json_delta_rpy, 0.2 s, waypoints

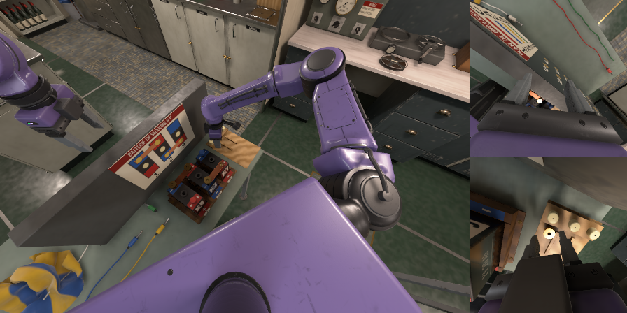R 505 -148 51, 0 0 -100, 89 -46 0, 42. L 502 198 323, 0 0 -100, 88 -48 0, 66. Base. Head -27 62. Camera 107 -30 664, 42 -22 -88, -46 -89 0

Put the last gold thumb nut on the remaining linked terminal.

{"right": {"position": {"x": 0.6, "y": 0.9, "z": -10.1}, "rotation": {"roll": 0.0, "pitch": 0.0, "yaw": 13.5}}}
